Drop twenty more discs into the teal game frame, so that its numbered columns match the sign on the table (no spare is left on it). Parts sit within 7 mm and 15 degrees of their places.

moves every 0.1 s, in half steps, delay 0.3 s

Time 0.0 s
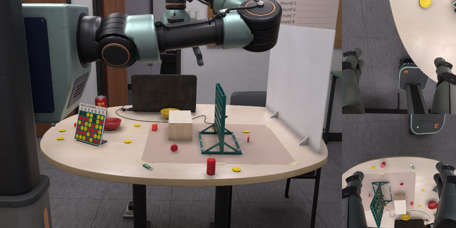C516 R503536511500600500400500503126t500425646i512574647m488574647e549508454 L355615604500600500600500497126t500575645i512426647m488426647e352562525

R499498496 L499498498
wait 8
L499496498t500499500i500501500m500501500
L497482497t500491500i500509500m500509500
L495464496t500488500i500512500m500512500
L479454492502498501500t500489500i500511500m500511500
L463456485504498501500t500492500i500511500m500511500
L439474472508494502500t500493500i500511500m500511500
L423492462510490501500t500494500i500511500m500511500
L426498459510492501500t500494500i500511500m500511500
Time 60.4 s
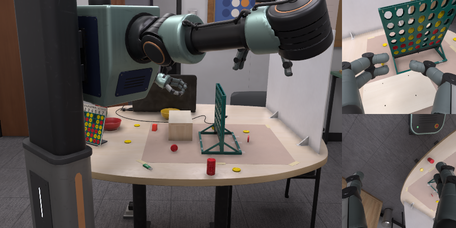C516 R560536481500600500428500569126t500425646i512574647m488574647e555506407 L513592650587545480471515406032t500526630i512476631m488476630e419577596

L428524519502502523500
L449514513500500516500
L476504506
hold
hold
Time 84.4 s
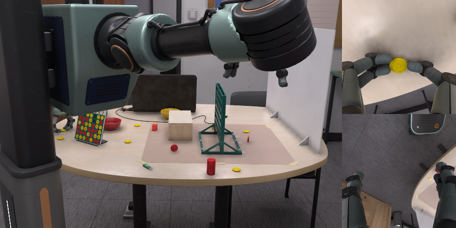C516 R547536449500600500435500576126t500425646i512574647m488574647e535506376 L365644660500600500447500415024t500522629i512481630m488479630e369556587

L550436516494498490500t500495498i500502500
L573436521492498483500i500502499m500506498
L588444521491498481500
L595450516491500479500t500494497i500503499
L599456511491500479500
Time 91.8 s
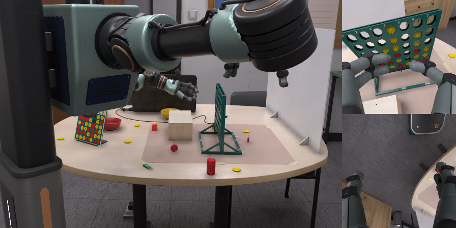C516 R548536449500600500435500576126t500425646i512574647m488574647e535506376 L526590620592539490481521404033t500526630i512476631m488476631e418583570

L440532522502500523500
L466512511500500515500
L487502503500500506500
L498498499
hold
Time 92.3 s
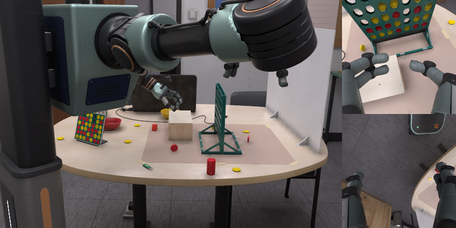C516 R547536449500600500435500576126t500425646i512574647m488574647e535506376 L508603627578562490475516405033t500526630i512476631m488476631e409580575

hold
hold
L501498498
hold
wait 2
B499496503
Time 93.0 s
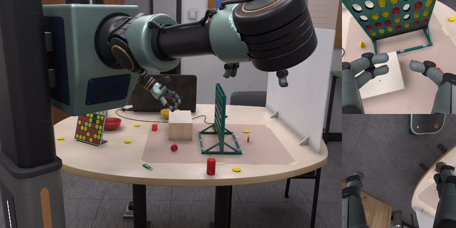C516 R548536449500600500435500576126t500425646i512574647m488574647e535506376 L508603627577563490474516405033t500526630i512476631m488476631e409580576

B495484511
B490468522
B487457529
B486454530
B488461525
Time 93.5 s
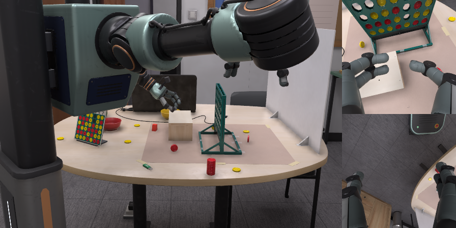C516 R548536449500600499434501576126t500425646i512574647m488574647e537506375 L507604626577563490476515404033t500526630i512476631m488476631e409580573

B493476516
hold
hold
hold
hold
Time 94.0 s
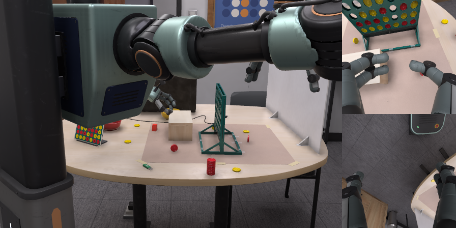C516 R560537437500600500428499569126t500425646i512574647m488574647e554506366 L502602611577563498484517403033t500526630i512476631m488476631e408580552

hold
hold
hold
hold
hold
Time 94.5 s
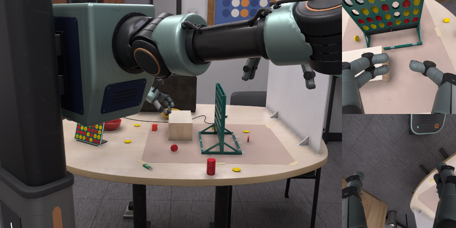C516 R559536440500600499428500569126t500425646i512574647m488574647e554506366 L501603613578563498485516402033t500526630i512476631m488476631e408580552

hold
L489506501501500504500
L476516504503502511500
L459524507503502519500
L443528509501502525500
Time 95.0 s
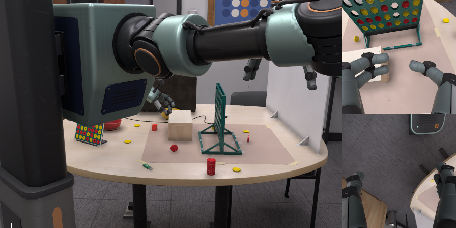C516 R559536440500600500428500569126t500425646i512574647m488574647e554506366 L501603613578563498485516402033t500526630i512476631m488476631e408580552

L433528510501502532500
L428526511501502534500
L428522511502502536500
L433520510502502536500
L437520509502502536500
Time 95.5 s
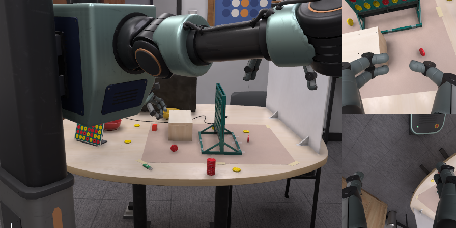C516 R559536440500600500428500569126t500425646i512574647m488574647e554506366 L490610615565576498480514403033t500526630i512476631m488476631e405579554

L437520511502502536500
L437518511502502536500
L435518511502502536500
L437520509500502535500
L440522508500502535500
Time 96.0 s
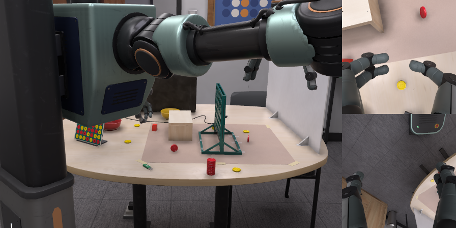C516 R559536440500600500428500569126t500425646i512574647m488574647e554506366 L472616618538593499475509404033t500526630i512476631m488476631e403577556

L446530506501502532500
L457538505501502525500
L470540502501500517500
L485532500
L494518498
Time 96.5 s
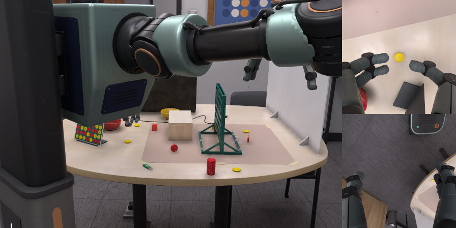C516 R559536440500600500428500569126t500425646i512574647m488574647e554506366 L455623621508600499471502404033t500526630i512476631m488476631e406576557

L499506498
hold
hold
L499526502
L500552506
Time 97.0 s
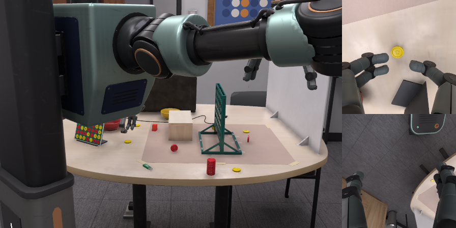C516 R559536440500600500428500569126t500425646i512574647m488574647e554506366 L451630622500600500471500404033t500526630i512476631m488476631e408578555

L501556504
L501546502
L500534500
L498520499500500500500
hold
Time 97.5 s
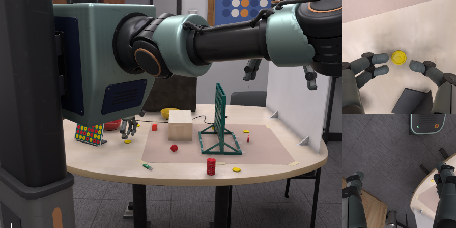C516 R559536440500600500428500569126t500425646i512574647m488574647e554506366 L452638623500600500471500404033t500526630i512476631m488476631e410578555

hold
hold
L501500498t500494500i500505500m500505500
hold
Li500505500m500505500
Lt500502500i500500499m500501500
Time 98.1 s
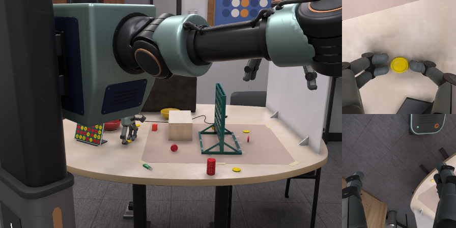C516 R559536440500600500428500569126t500425646i512574647m488574647e554506366 L452644623500600500471500404033t500525630i512476631m488476631e412578554

Lt500500499i500500499m500502499
Lt500499498i500501499m500503498
L498494499
L500482500t500497499i500502500m500503499
L504464499501500496500
L515448500500500492500t500496499i500502500m500504499
